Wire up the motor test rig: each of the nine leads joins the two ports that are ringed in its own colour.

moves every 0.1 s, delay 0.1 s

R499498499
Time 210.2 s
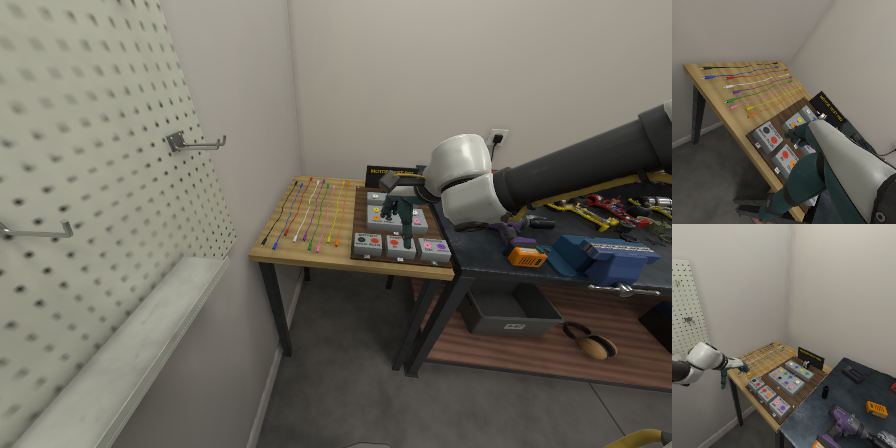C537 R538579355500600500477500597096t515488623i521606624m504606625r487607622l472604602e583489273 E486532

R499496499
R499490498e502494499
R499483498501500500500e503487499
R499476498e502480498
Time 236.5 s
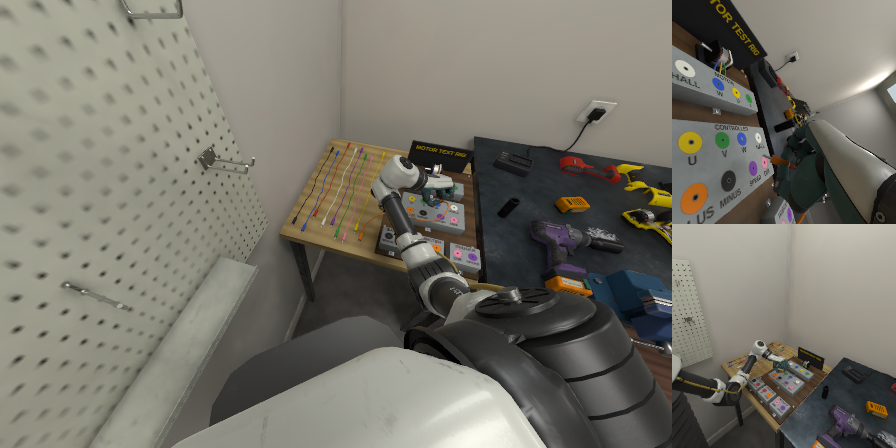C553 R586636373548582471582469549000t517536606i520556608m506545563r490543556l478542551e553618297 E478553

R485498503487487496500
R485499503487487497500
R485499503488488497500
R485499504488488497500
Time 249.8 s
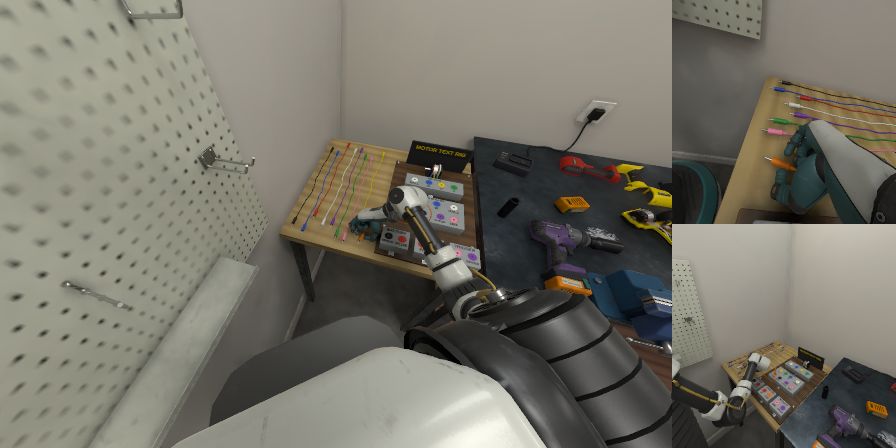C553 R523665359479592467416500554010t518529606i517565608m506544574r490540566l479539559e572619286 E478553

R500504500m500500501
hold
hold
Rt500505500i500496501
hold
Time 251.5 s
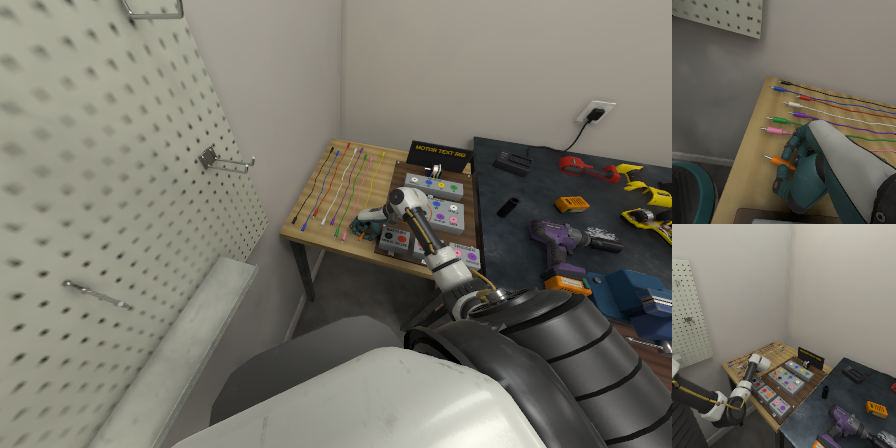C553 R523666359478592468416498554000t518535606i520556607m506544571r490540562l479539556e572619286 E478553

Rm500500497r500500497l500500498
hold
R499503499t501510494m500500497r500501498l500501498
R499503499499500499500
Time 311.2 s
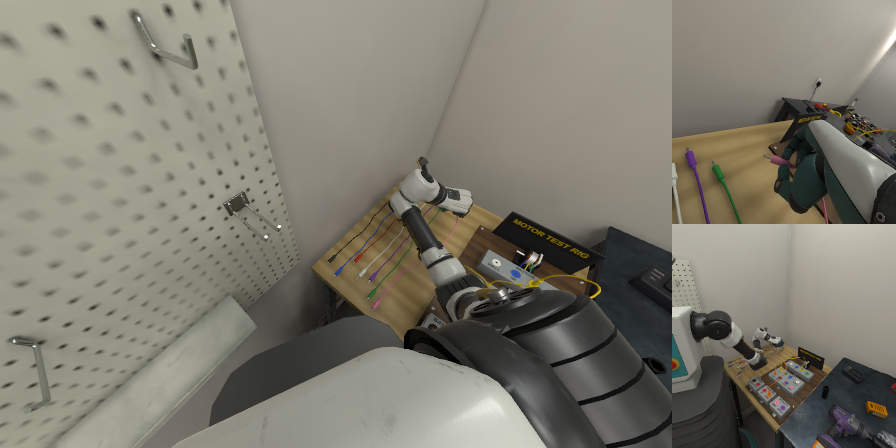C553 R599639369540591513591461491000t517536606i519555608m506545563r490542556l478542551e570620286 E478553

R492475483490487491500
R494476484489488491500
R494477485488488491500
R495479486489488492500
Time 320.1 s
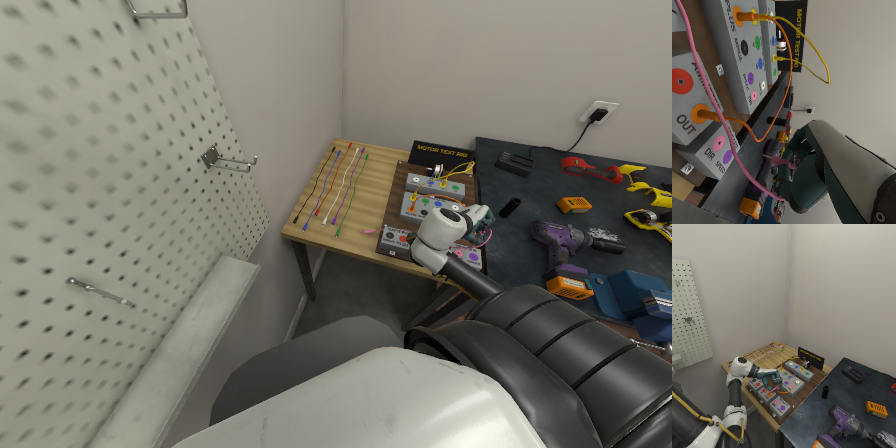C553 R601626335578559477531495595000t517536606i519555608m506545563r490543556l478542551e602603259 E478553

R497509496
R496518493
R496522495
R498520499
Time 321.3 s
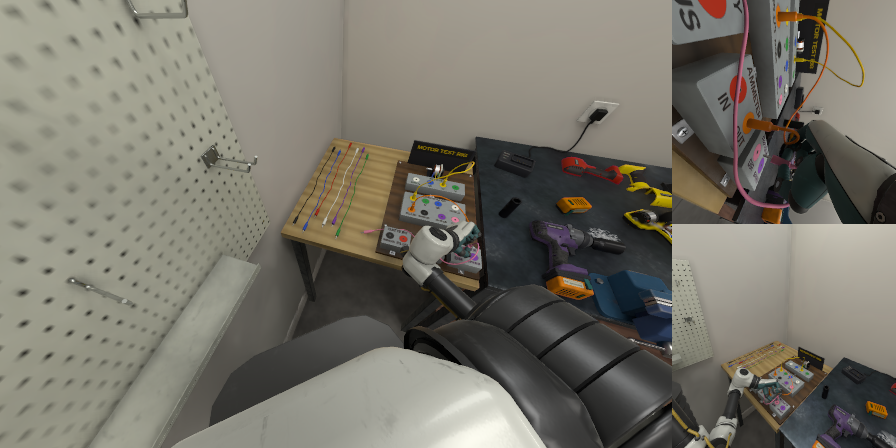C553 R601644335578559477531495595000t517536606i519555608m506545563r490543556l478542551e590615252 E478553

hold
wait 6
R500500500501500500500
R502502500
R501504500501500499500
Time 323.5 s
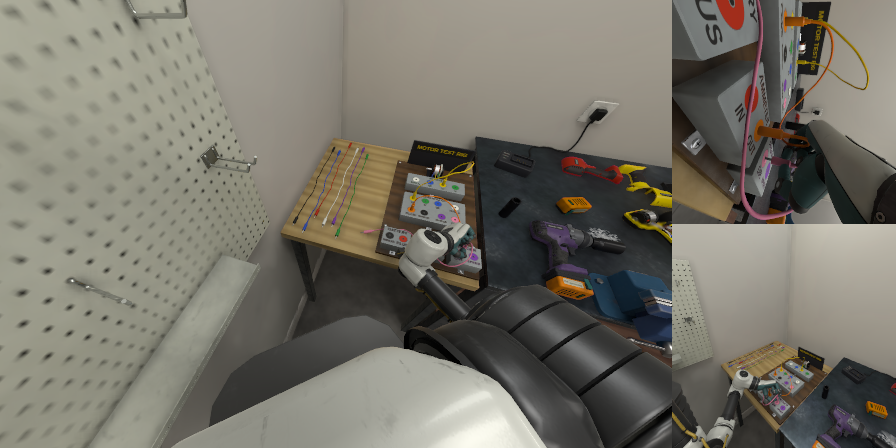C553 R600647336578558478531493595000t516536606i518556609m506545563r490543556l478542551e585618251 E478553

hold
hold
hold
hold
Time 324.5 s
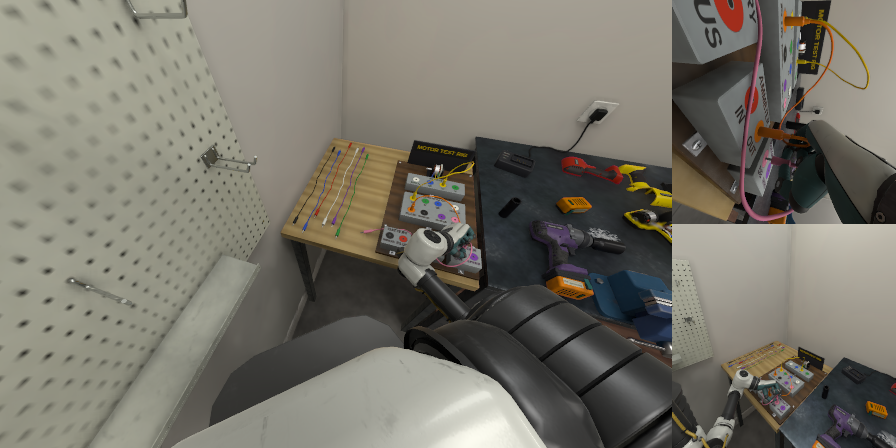C553 R599647336578559477532493594000t516537606i518556609m506545563r490543556l478542551e584619251 E478553

R497504500501505500500
R497505500500505501500
R497505500500506500500
R497505500500505500500
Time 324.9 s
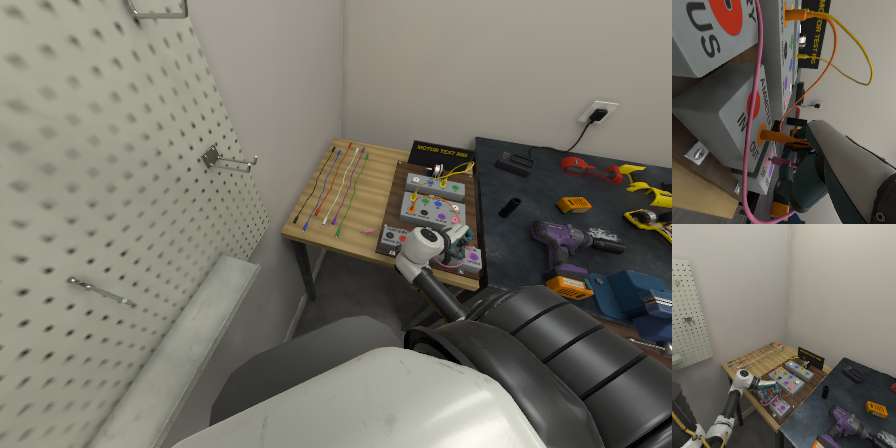C553 R599648336577559473538492592000t515537606i518556609m506545563r490543556l478542551e582620253 E478553

R497504500499503501500
R498504499
R498504499499501501500
hold
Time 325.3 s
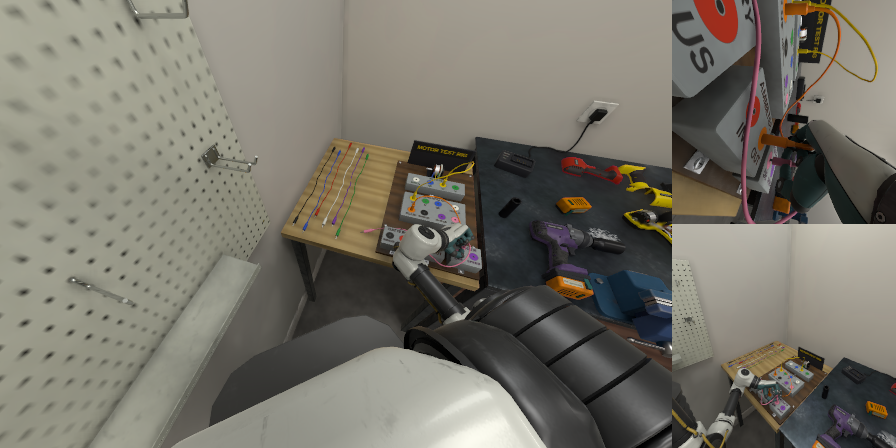C553 R599649336575558470543492590000t514537606i518556609m506545563r490543556l478542551e580622255 E478553

hold
hold
hold
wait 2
R497504499500498500500t507525482i506474479
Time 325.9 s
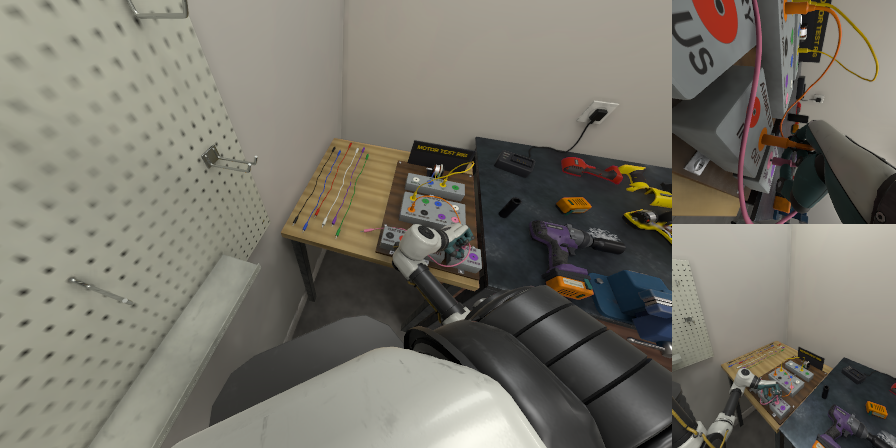C553 R599649336575559469543492590000t514537606i518556609m506545563r490543556l478542551e580622255 E478553

R497506498502495500500
R497508497503491499500
R498509497503488499500
R499508497501486499500
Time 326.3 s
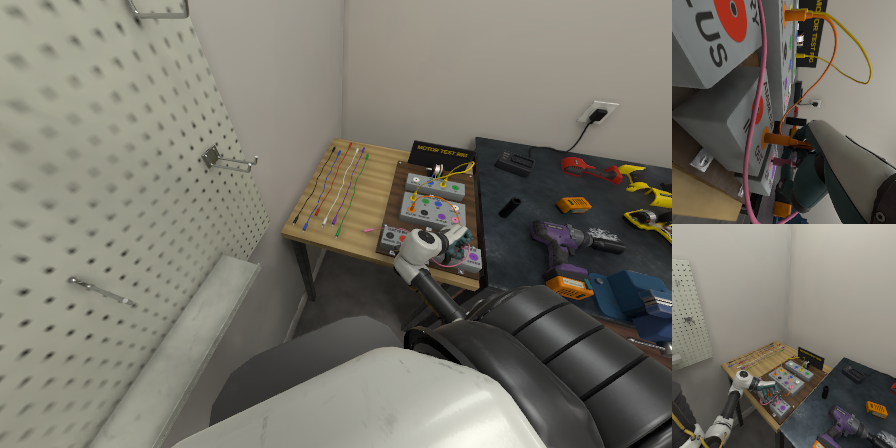C553 R599649337578558477537488592000t513538606i518557610m506545563r490543556l478542551e581621251 E478553

R499505498500486500500
R499505499499491501500
R499505499499495501500
hold
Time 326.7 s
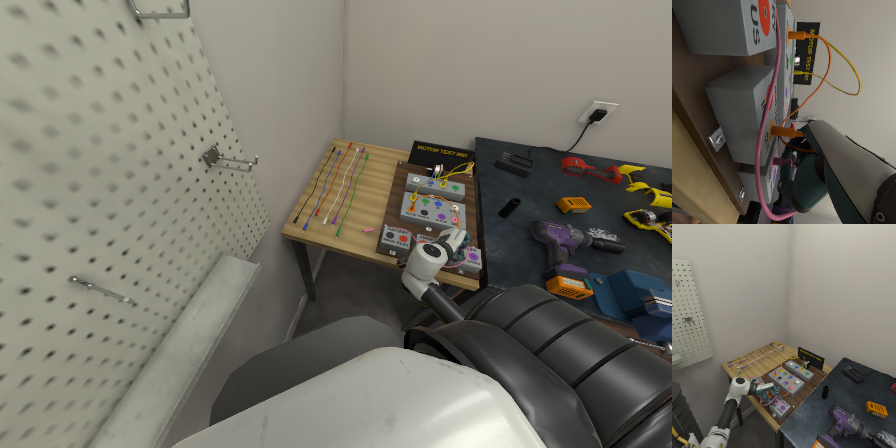C553 R599650337581558492520486597000t513538606i518557610m506545563r490543556l478542551e587617245 E478553

hold
hold
hold
hold
R499502499t508522485i506476481m500500501r500500501l500499501
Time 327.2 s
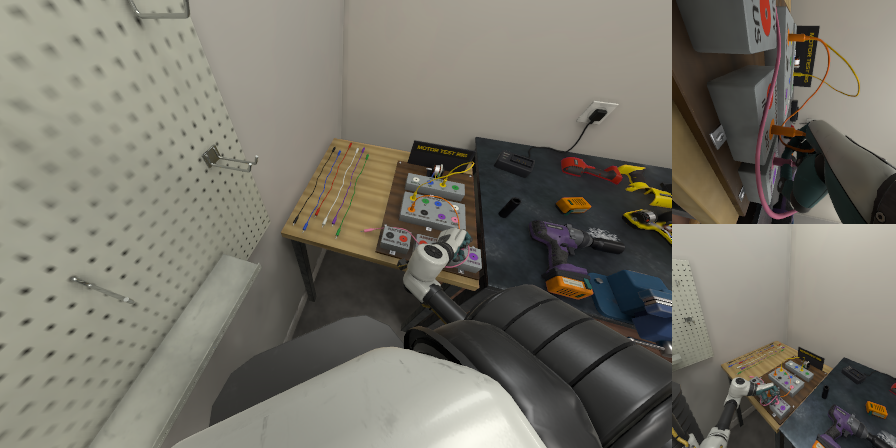C553 R599650337581558493519486597000t513538606i518557610m506545563r490543556l478542551e588616245 E478553

R499500499t506511493i503487490m500499505r500498503l501498503
Rt504497499i500502496m500498508r500499505l501499505
R499500499t504492502i499508498m500499506r500499505l501499505
Rt504491503i499508499r500499504l500499503
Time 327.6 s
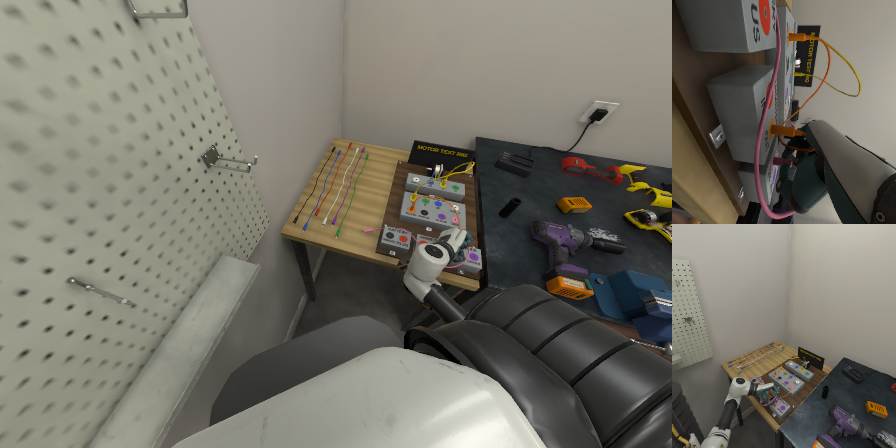C553 R599650336581558492519487597000t516536605i518559608m506543569r490542560l478540554e588616244 E478553

Rt502493501i499507500m500500502r500500502l500500502
Rt500498499i500502500m500500502r500500503l500500502
Rm500500504r500500503
Rr500500504
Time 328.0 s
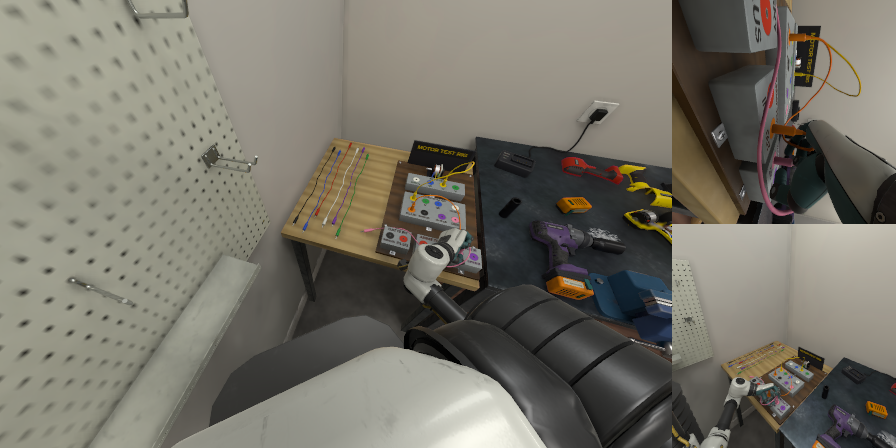C553 R599650336581558492519487597010t518529606i518566607m506543572r490541564l478540558e588616244 E478553

Ri500499500r500499504l501500501
hold
R498496501l500499501
R492486502l500499501
R485473504501500502500
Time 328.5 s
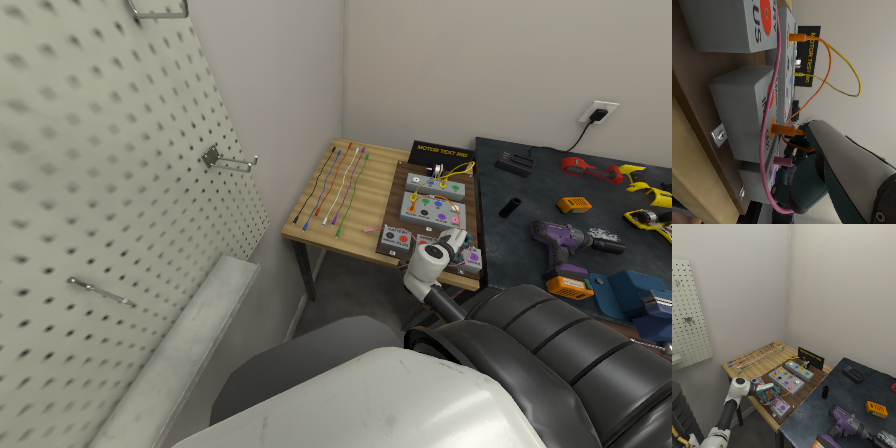C553 R599649336581558492519487597010t518529606i518565607m506543574r490540568l479539559e588616244 E478553

R480461505502499505500r500500499
R478454507503499508500r500500498
R474454509503497511500
R470458511502495513500
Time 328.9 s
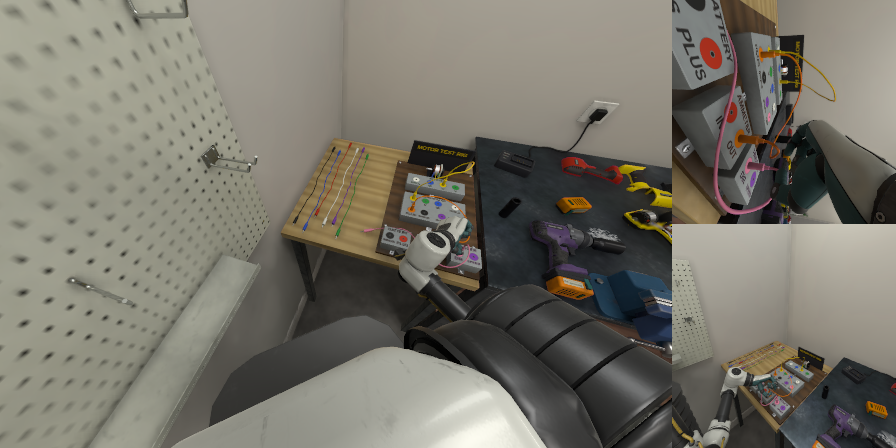C553 R592636338577564495519485597010t518529606i518565607m506543574r490540567l479539560e589616248 E478553

R467467513501493515500
R466476515501493516500
R465485516500492517500
R464491516500491517500
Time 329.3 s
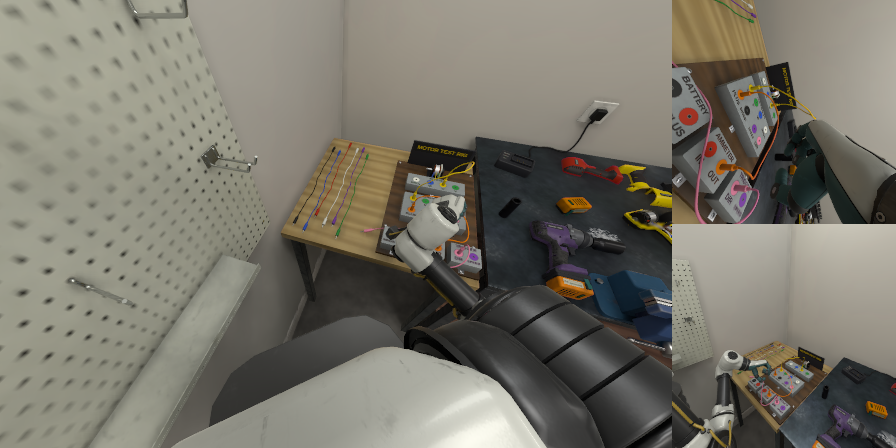C553 R577622345559581504512486598010t518529606i518565607m506543574r490540566l479539560e587617261 E478553

R463496516500491517500
R463499517499491518500
R463503518499491518500
R463507518498491518500
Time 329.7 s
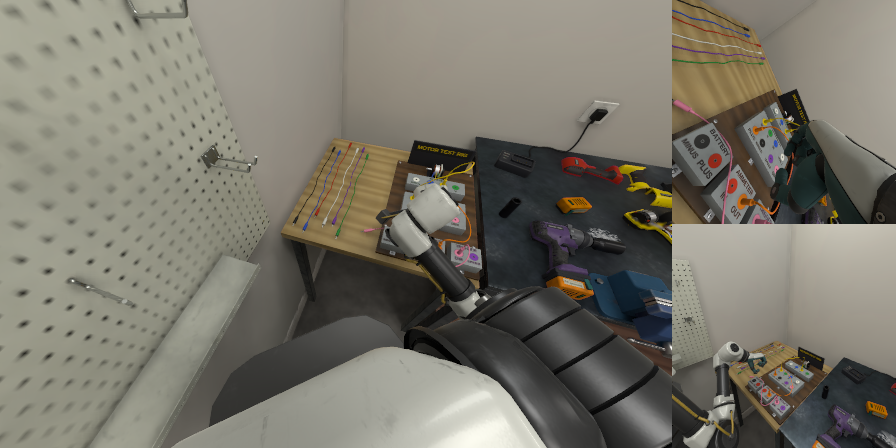C553 R561621352536593509502489599010t518529606i518565607m506543574r490540566l479539560e583619268 E478553

R463513518498491518500
R465518518497491517500
R467526517496492517500
R470534516495493517500
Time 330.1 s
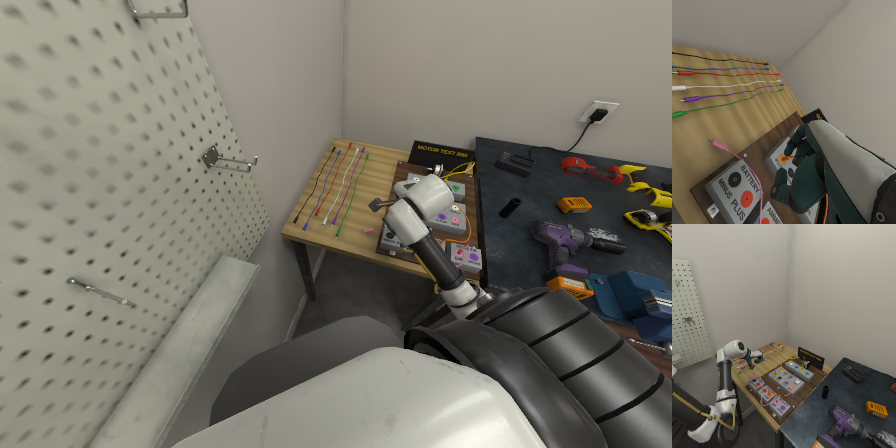C553 R548627359514599509492492599010t518529606i518565607m506543574r490540566l479539560e579620270 E478553

R475542514494493517500
R479547512494493516500
R484549509494495515500
R487547506495496513500
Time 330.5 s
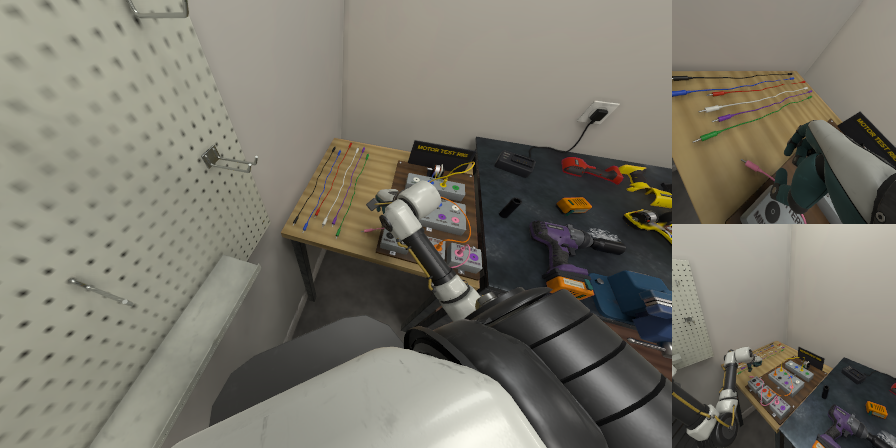C553 R535646365486599499482498598010t518529606i518565607m506543574r490540566l479539560e575622270 E478553

R491539504497497509500
R495530502499499506500
R498517500499500503500
R499508499
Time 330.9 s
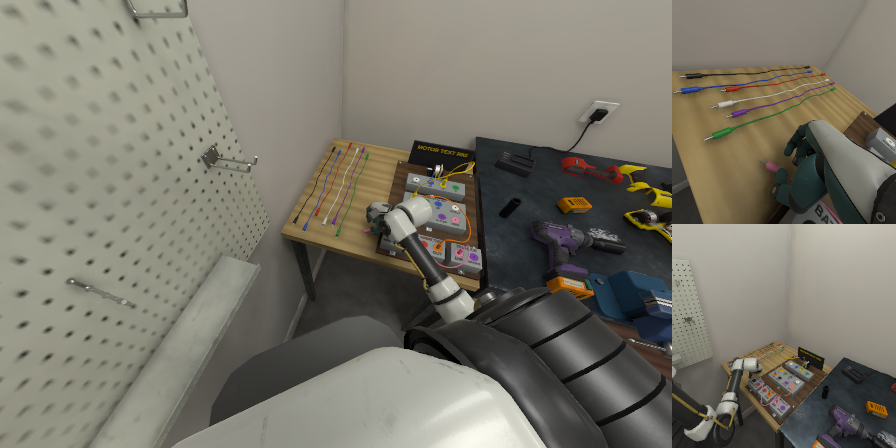C553 R531661366474596494479500598010t518529606i518565607m506543574r490540566l479539560e573624269 E478553

R499501500500500500500
hold
R500499499
hold
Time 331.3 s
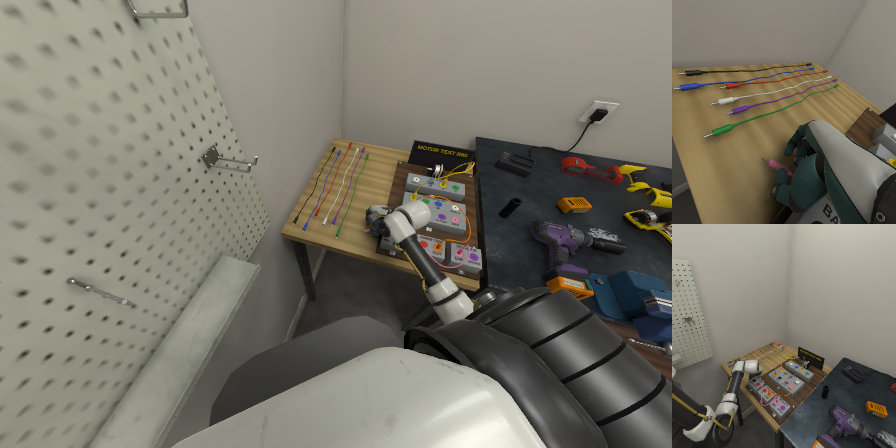C553 R531663367473596494479500598010t518529606i518565607m506543574r490540566l479539560e573624269 E478553

hold
hold
R499500499501503498500
R500501498501507495500
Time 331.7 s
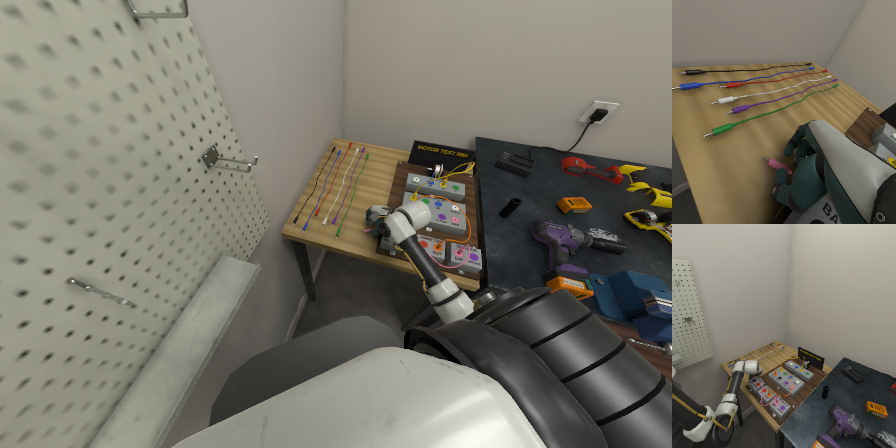C553 R531663366474597495481500598010t518529606i518565607m506543574r490540566l479539560e572624268 E478553

R499502496501508493500
R499502497501508494500
R499503498501505496500
R500504499
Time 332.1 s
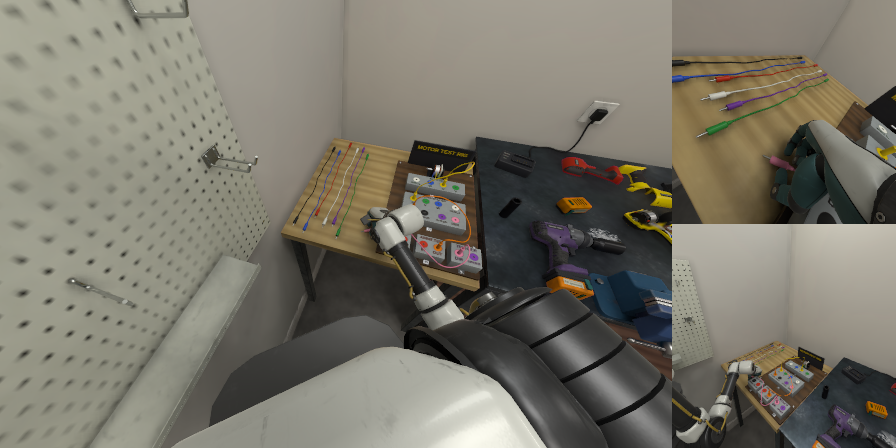C553 R532664366481598498491500600010t518529606i518565607m506543574r490540566l479539560e566627266 E478553

R500503500
R500501500
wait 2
Rt500505500i500495500
R499500500
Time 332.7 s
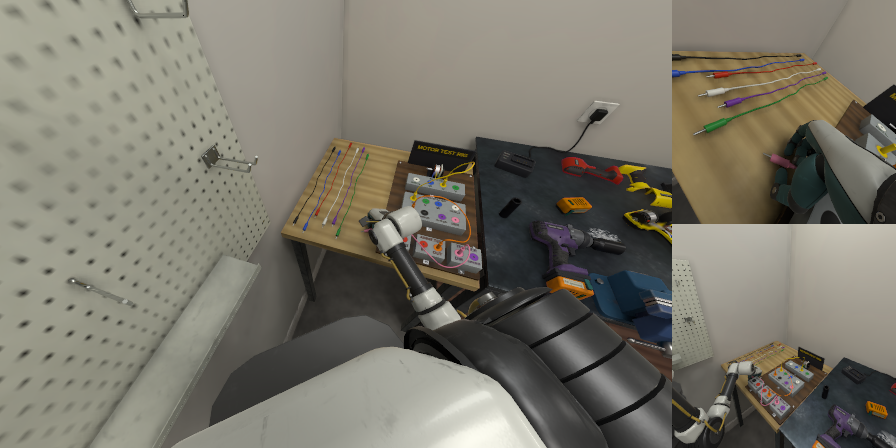C553 R532665366482598498491500600010t518529606i518565607m506543574r490540566l479539559e564628265 E478553

Ri501495500
Ri501495500
Rt500501500i501495500
Rt500497500i500495500
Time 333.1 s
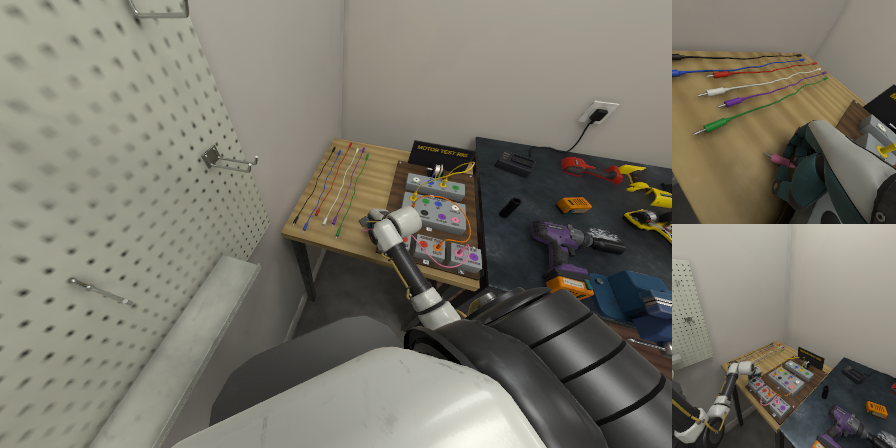C553 R532665366482598498491500600002t518534606i519559608m506543574r490540566l479539559e564628265 E478553

Rt500500499i500499499
Rt501505497i501496497m500500498r500501498l500501498
Rt501511495i501493495m500500497r500500497l501500497
Ri501492495m500500497r500500497l501501497
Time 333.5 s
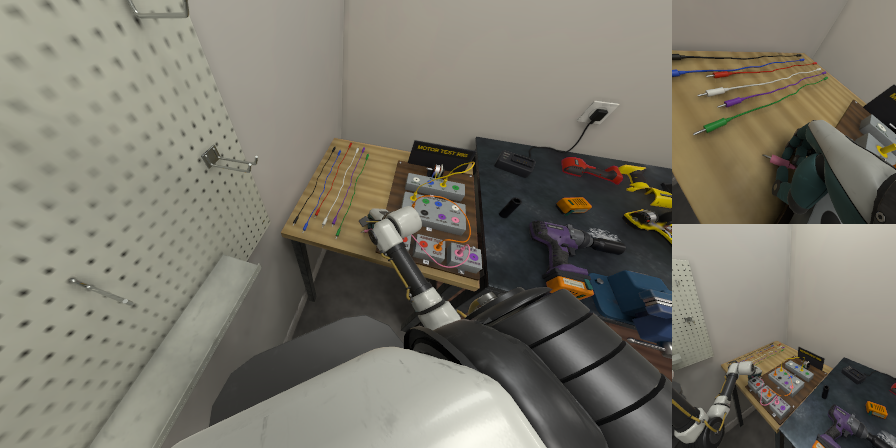C553 R532666366482598498491500600001t518534605i519556607m506543573r490540565l479539558e564628265 E478553

Rt501510496i502491496m500500497r500500497l501501498
R499496500t500506498i501494498m500500497r500500497l500500498
R501484500500501498500m500500497r500500497l500500498
R503469501501501496500m500500497r500500497l500500498
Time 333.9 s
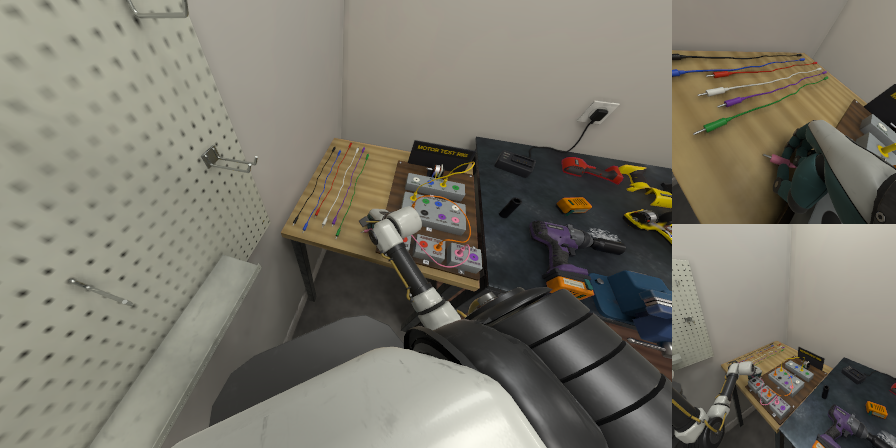C553 R532665366482598498491500600000t517535605i519556608m506543569r490540561l479540555e565627266 E478553

R507456501502501493500t501506497i501493496m500500497r500501497l500501498
R511450500502502490500t501507497m500500497l500501498
R515446500502503488500m500500497r500501498l500501498
R518446500502504487500t502509496i502491495m500501498r500501498
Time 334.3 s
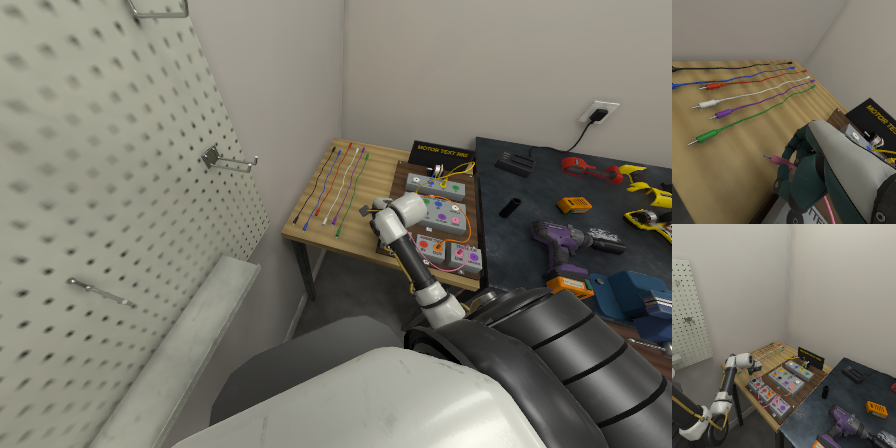C553 R537647366494600501494498600000t517535606i519556608m506543565r490541558l478541552e567626271 E478553

R522449499503505486500t502511495i502489494m500501498l500501499
R527451499503505485500t502512494i503488493m500501499r499501499
R532458500502506484500t502514493i503487492m500501499r499501499
R537465501501507483500t502515491i503486490
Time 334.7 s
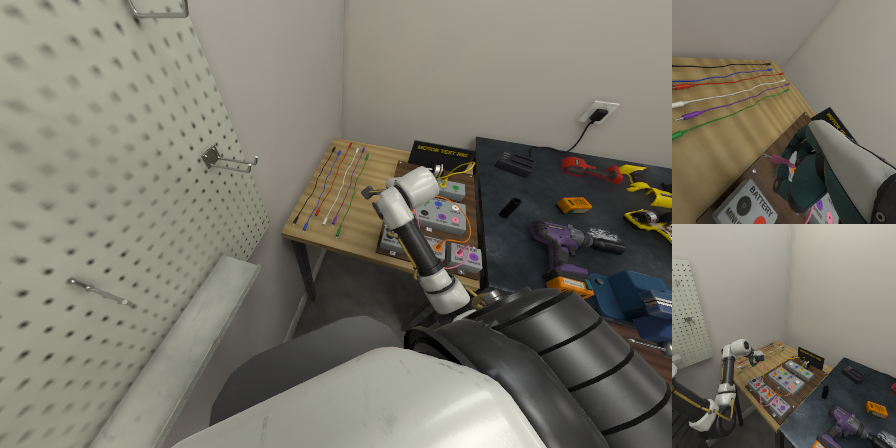C553 R548626366514599505500495600000t518536606i519556607m506544563r490542556l478542551e571622279 E478553

R540474502500508482500r500501499
R542481503499509482500t502515492i503486491
R544488504498510482500
R545492504498509481500t502513493i502487492
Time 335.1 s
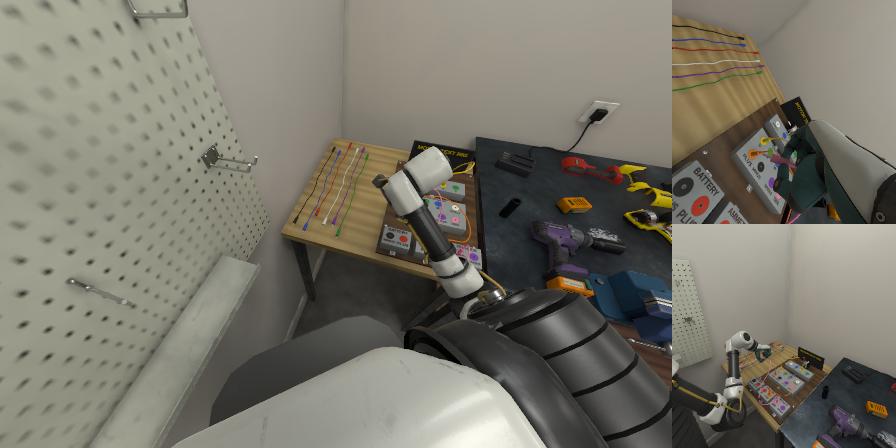C553 R566616367539592501511494599000t518536605i519556607m506545563r490543556l478542551e578616284 E478553

R545497505498509482500t502514493
R546502505497509482500t502515492i503486491
R546509504496509482500
R545516503496508483500
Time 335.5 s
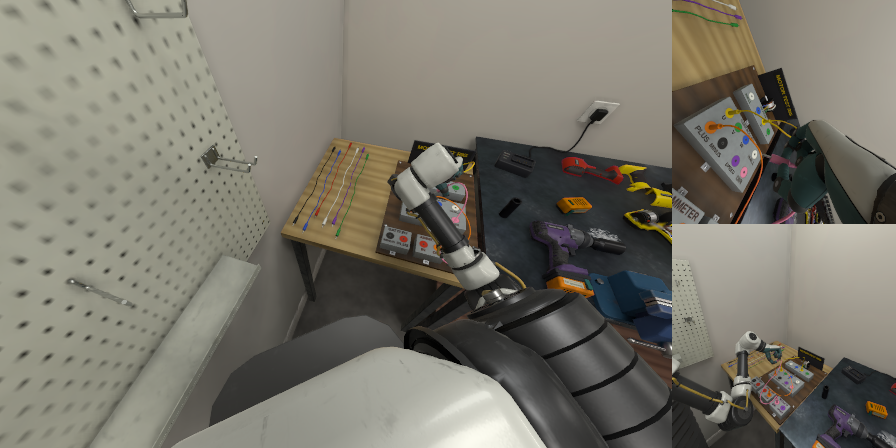C553 R587616369560579491522494597000t518536605i519556607m506545563r490543556l478542551e584612285 E478553

R542526502496507484500
R537534501496505486500
R528541499497503489500
R520544498497502492500
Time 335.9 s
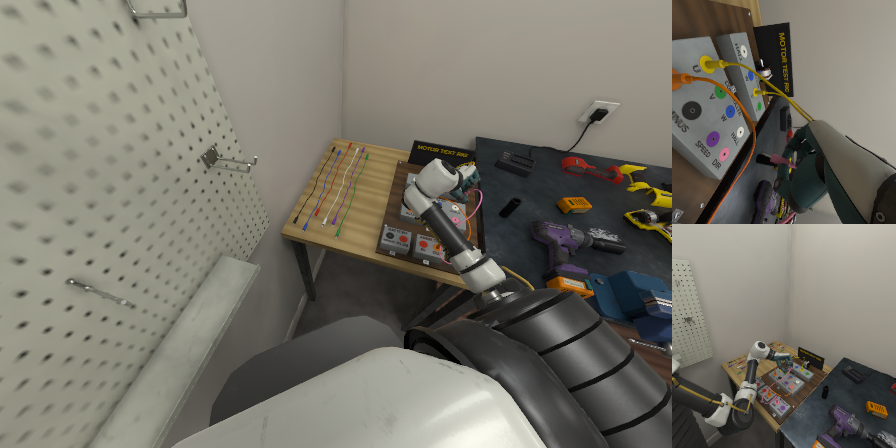C553 R605627369574564480530494595000t518536605i519556607m506545563r490543556l478542551e584614281 E478553

R510538498
R503528498499500498500
R500516499t501511495i502489494
R499507499t501507497i502492496m500500499r500501499l500500499
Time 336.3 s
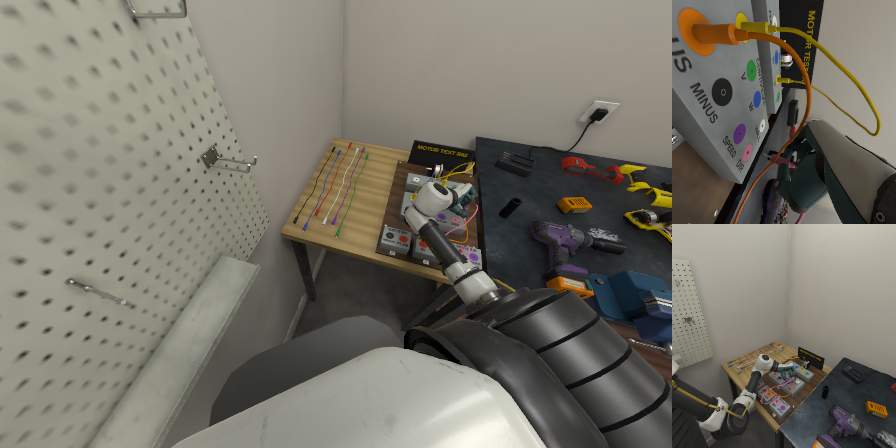C553 R609643368578559477531496595000t518536605i519556607m506545563r490543556l478542551e580617278 E478553

Ri501492496
R499500499
Rl501500500
hold
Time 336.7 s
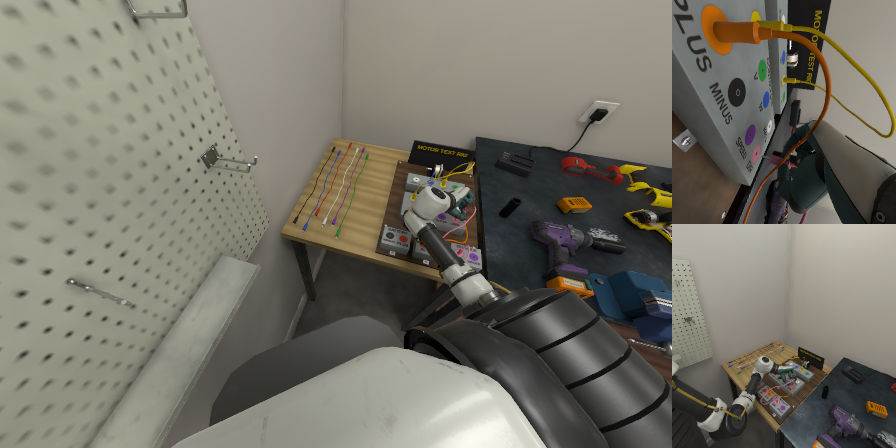C553 R609644368578559477531495595000t517535606i520556608m506545562r490543555l478542550e580617278 E478553

hold
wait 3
R499497499
hold
hold
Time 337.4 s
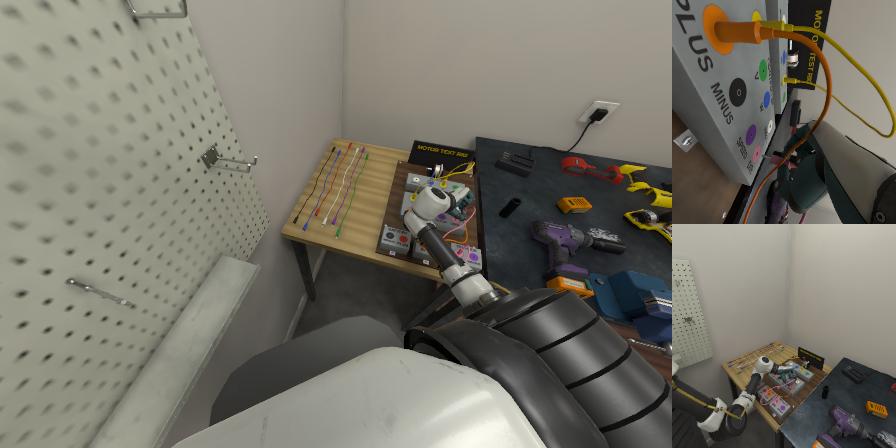C553 R609644368578559477531495595000t517535606i519556608m506545562r490544555l478542550e580617278 E478553

hold
R501501498504500499500
R502503497508500497500
R501504498507500498500
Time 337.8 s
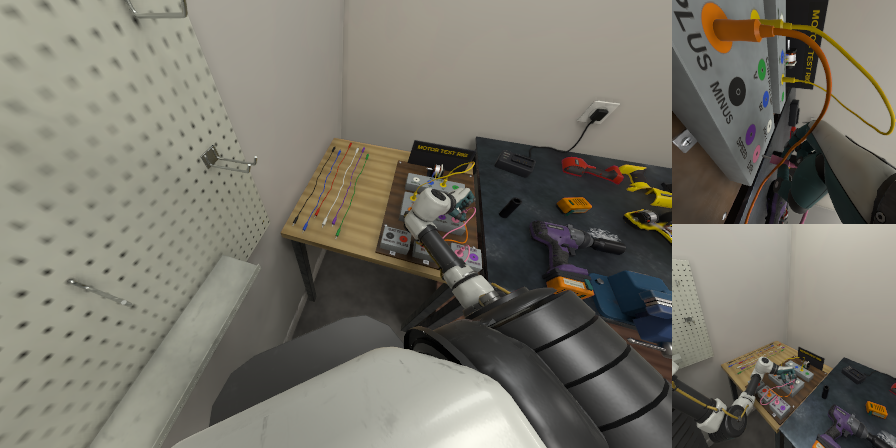C553 R610644368579558481531490595000t517535606i519556608m506545562r490544555l478542550e581618276 E478553

R499504499
R499504500
R499503500
R498501500
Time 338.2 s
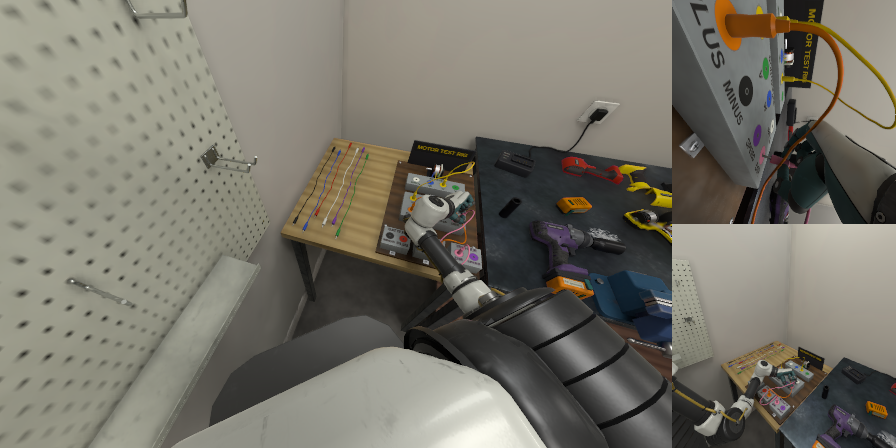C553 R610646368579559482531487594000t517535606i519556608m506545562r490544555l478542550e580618275 E478553

R497499500
R495499500
R494499501
R494499501t501509496i501490495m500500501r500500501l500500501
